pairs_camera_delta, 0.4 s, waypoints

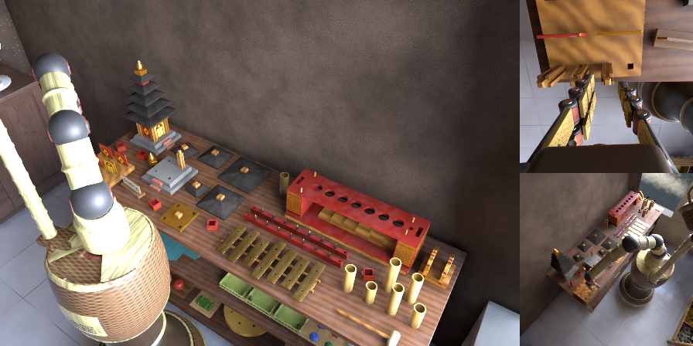R -775 -84 1975, 1 74 67, 84 35 -41, 33. Base. Camera 1422, -2 -74 -67

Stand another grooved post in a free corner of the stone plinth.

position x=+2 y=+52 z=+45 rotation rx=-0.1 ry=-0.5 rz=-0.5 grip=-1 | base forward=+0 left=+0 turn_left=+0.0
